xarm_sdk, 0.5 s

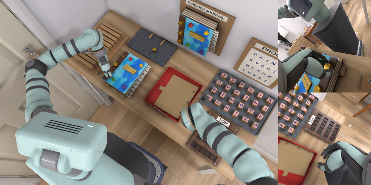R 394 -160 162, 29 64 -71, -28 -65 -71, 20, tips 13 23 104, 20 56 105, 5 56 105. L 423 283 60, -1 -1 -100, 53 85 -1, 23, tips 21 -21 104, 20 -59 106, 3 -54 104. Base. Camera 163 -223 1029, 24 29 -92, 54 -83 -12
right.set_servo_cartesian([393.7, -160.1, 162.1, -135.1, -0.2, -23.8])
right.set_gripper_position(212)
right.move_thumb(13.0, 23.4, 104.0)
right.move_index(19.6, 56.2, 104.9)
right.move_middle(5.4, 55.9, 105.4)
left.set_servo_cartesian([422.6, 283.3, 59.7, -179.3, -0.2, 148.2])
left.set_gripper_position(238)
left.move_thumb(20.9, -21.4, 104.3)
left.move_index(19.5, -59.4, 105.6)
left.move_middle(3.2, -53.6, 104.3)
base.move(0.0, 0.0, 0.0)

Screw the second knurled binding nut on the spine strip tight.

right.set_servo_cartesian([393.9, -160.2, 162.0, -135.1, -0.3, -23.8])
right.set_gripper_position(214)
right.move_thumb(13.0, 22.6, 103.8)
right.move_index(19.6, 56.1, 104.9)
right.move_middle(5.4, 56.4, 105.2)
left.set_servo_cartesian([422.5, 283.2, 58.8, -179.7, -0.2, 165.4])
left.set_gripper_position(289)
left.move_thumb(13.1, -19.3, 104.3)
left.move_index(20.1, -59.9, 105.1)
left.move_middle(5.4, -59.3, 105.5)
base.move(0.1, 0.0, 0.0)
